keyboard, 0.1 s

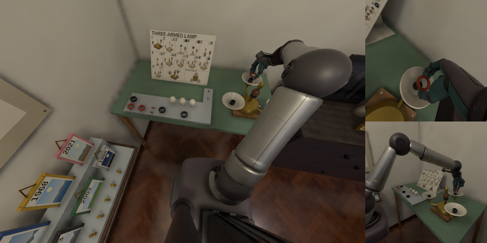R 431 493 612, -1 100 0, 3 0 100, 40, tips 15 18 124, 24 73 125, 6 73 125, -10 42 59, -21 41 53. Base. Camera 1427, 0 87 50, 100 0 0

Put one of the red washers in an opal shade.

> f6 x15
